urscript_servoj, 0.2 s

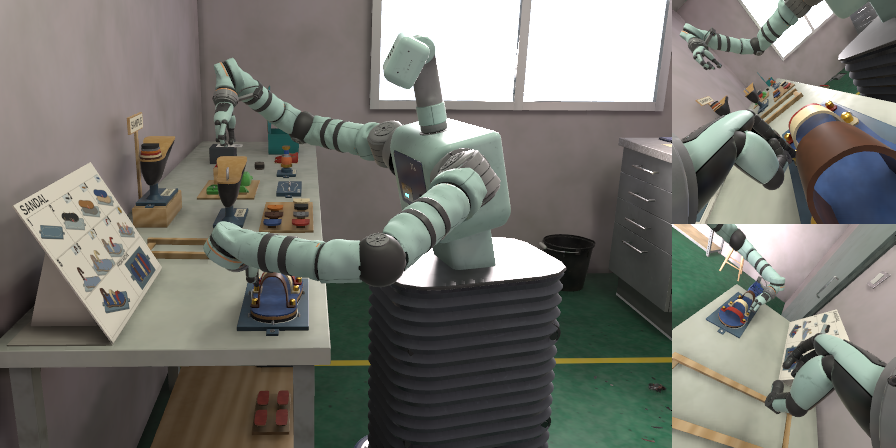R joints 77 74 -26 89 148 -112 15, 523 -275 278, -9 4 -100, 46 89 0, 12, tips 15 22 90, 15 57 92, 5 37 62. L joints 67 50 -50 80 152 -89 -42, 512 105 49, -21 -30 -93, 17 93 -33, 0, tips 17 -37 67, 15 -39 104, 5 -37 63. Torso joints 165. Base. Camera 685 1435 548, -24 -93 -27, -97 25 1
servoj([1.3439, 1.2962, -0.4521, 1.5450, 2.5914, -1.9617, 0.2544]) # right
rq_move(218) # right
set_thumb([0.015, 0.022, 0.090]) # right
set_index([0.015, 0.057, 0.092]) # right
set_middle([0.005, 0.037, 0.062]) # right
servoj([1.1739, 0.8735, -0.8667, 1.3906, 2.6509, -1.5453, -0.7386]) # left
rq_move(255) # left
set_thumb([0.017, -0.037, 0.067]) # left
set_index([0.015, -0.039, 0.104]) # left
set_middle([0.005, -0.037, 0.063]) # left
set_torso([0.165])
set_base([0.000, 0.000, 0.0000])

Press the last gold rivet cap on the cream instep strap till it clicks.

servoj([1.3543, 1.2874, -0.4590, 1.5306, 2.5898, -1.9686, 0.2543]) # right
rq_move(217) # right
set_index([0.015, 0.057, 0.091]) # right
servoj([1.1583, 0.8560, -0.8752, 1.3657, 2.6349, -1.5483, -0.7603]) # left
set_thumb([0.018, -0.038, 0.068]) # left
set_index([0.015, -0.040, 0.104]) # left
set_torso([0.164])
set_base([0.000, 0.000, 0.0001])
